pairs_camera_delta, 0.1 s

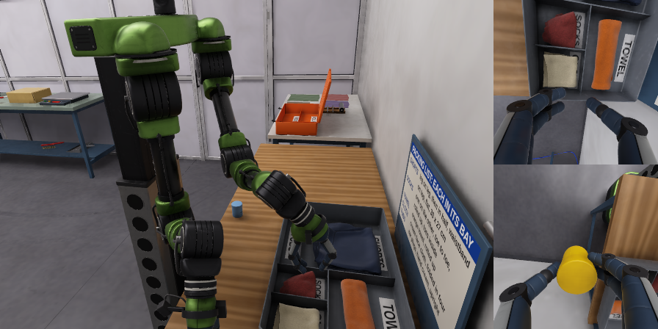R -79 377 645, 5 91 42, 2 -42 91, 39, tips 0 -28 145, 12 25 146, -12 29 146. L 170 261 824, 15 90 40, 96 -4 -27, 30, tips 0 24 145, 12 -23 147, -12 -23 146. Base. Camera 849, -5 -90 -42

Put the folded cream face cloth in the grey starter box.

R: position x=+0 y=-8 z=-3 grip=-14 thumb thumb_x=+0 thumb_y=+19 thumb_z=-6 index index_x=+0 index_y=-11 index_z=-3 middle middle_x=+0 middle_y=-18 middle_z=-6 | L: position x=+0 y=-8 z=-3 grip=-1 thumb thumb_x=+0 thumb_y=+0 thumb_z=+0 index index_x=+0 index_y=+0 index_z=+0 middle middle_x=+0 middle_y=+0 middle_z=+0 | base forward=+0 left=+0 turn_left=+0.0
